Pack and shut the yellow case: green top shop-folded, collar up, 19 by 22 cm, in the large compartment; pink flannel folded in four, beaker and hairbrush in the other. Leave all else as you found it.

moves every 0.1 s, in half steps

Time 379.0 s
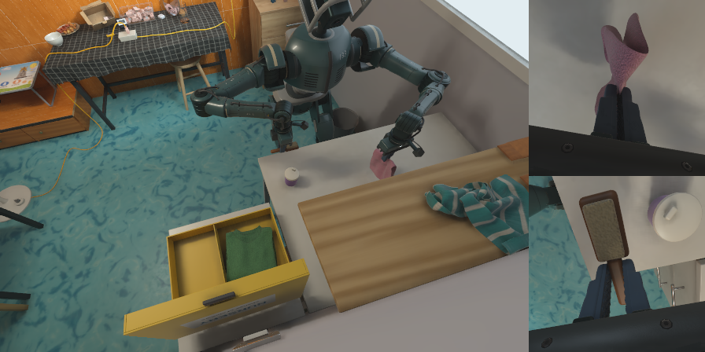C560 R512706403500600500528500404015e438656421 L616705387506600502405506468004e660660443

R495478491 L494470503502530500500
R495480491 L494472503500530498500
R495482493 L494474503500532498500
R495484495 L495476505500534498500e503474504
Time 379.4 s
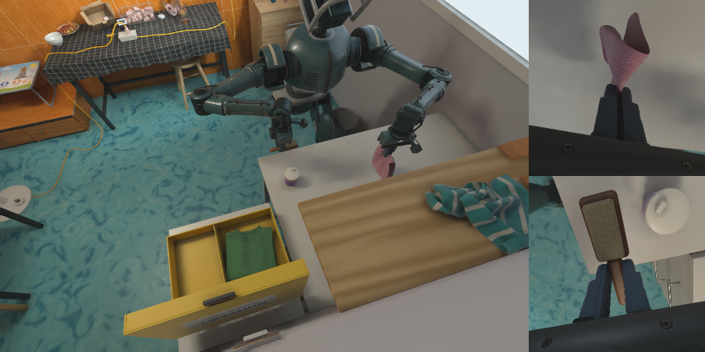C560 R510701401500600500528500404015e438655421 L615698387507600500401507491003e659657443

R495484493 L495478505500534498500e500464502
R495484493 L494476503500532498500e503472506
R495484493 L492476503500532500500
R495486495 L493478505500534500500
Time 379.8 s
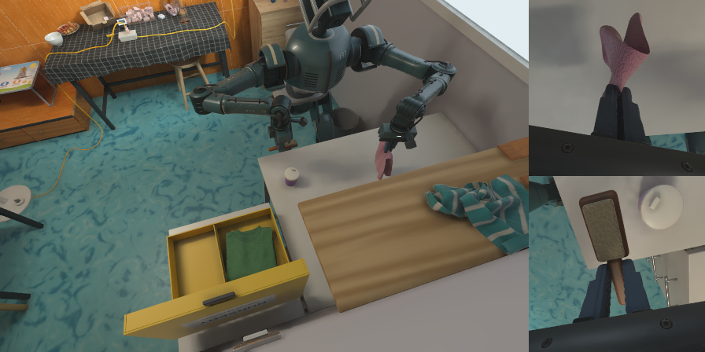C560 R509698400500600500528500404015e438654422 L613693388508600498402508517003e660651444

R497486494 L492478503498534498500
R497486494 L492478503498534498500
R497486492 L492478503500534498500
R495486493 L492480503500534498500e498476502
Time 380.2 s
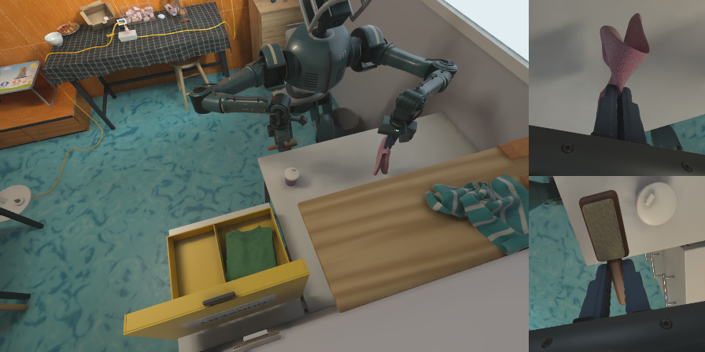C560 R508695398500600500528500404015e438654422 L612688389508600495410509542003e660650444

R495488495 L490480503500532498500e501470506
R497488494 L490482503500532498500e501476506
R497490494 L490484503500534498500
R497490494 L488484504498534498500
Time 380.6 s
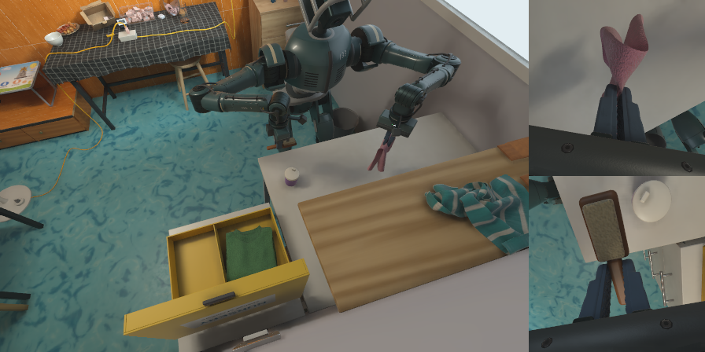C560 R508692397500600500528500404015e438653422 L610684390508599492423511563003e659644444

R497490494 L488484504498534500500
R497492494 L488486504500534500500
R497492494 L488488504500534498500
R497494494 L488490504500534498500
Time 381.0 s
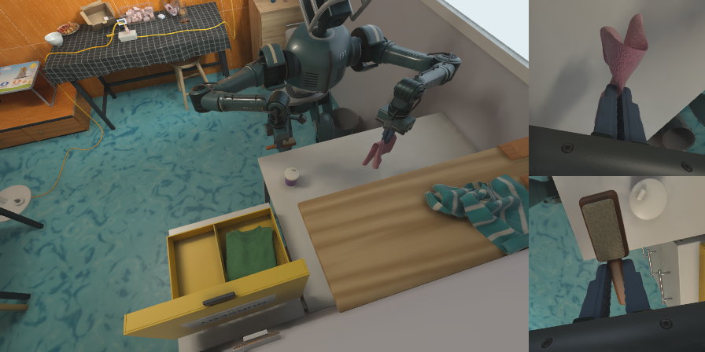C560 R507690396500600500528500404015e438652422 L607681390506599489443512581003e659644444

R497494496 L488490504500532498500
R499496496 L488492504500532498500
R499498494 L486494504498534498500
L486496502498532498500
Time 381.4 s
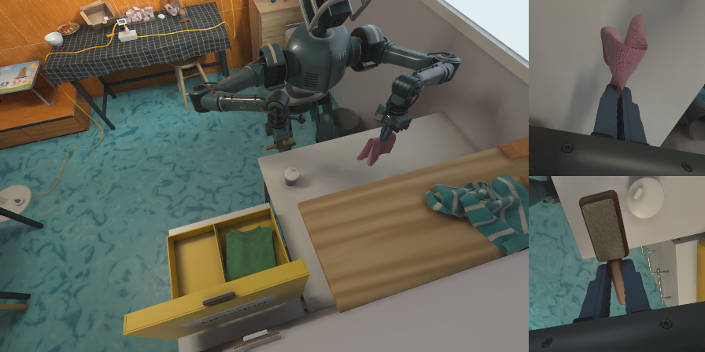C560 R507689395500600500528500404015e438652421 L604679391504599487465513593003e659644444

R500500498 L492498501500520500500
L498500500500506500500
hold
hold
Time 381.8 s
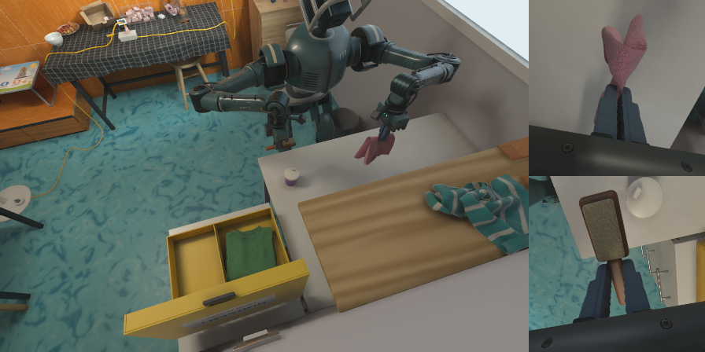C560 R507689394500600500528500404015e438652421 L603679391504599486473514595003e659644444

hold
hold
hold
hold
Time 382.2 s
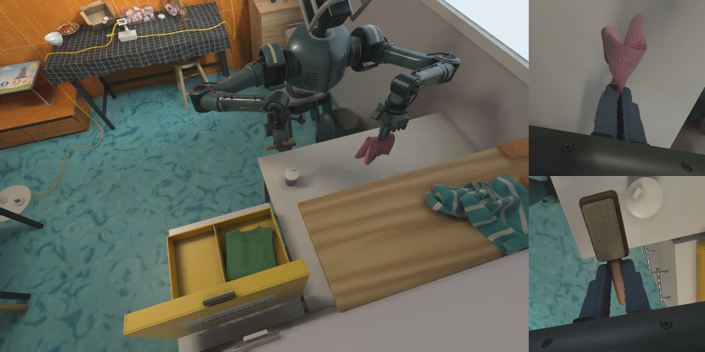C560 R507689394500600500528500404015e438652421 L603679391504599486473514595003e659644444

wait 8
B500499500
B499496500
B497492500
B496487500
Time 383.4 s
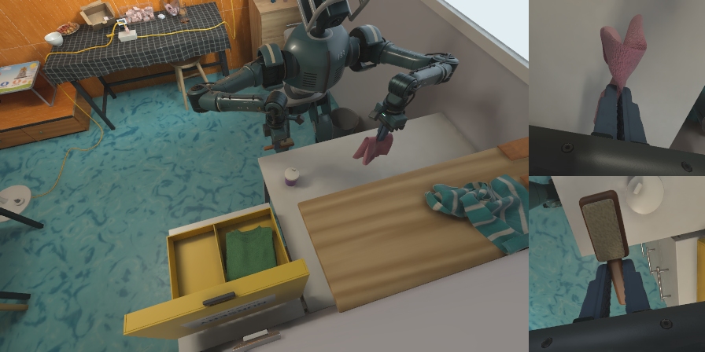C560 R504689394500600500528500404015e437652421 L601679392503599487473514595003e657644444

B495482500
B494477500
B493474500
B491471500
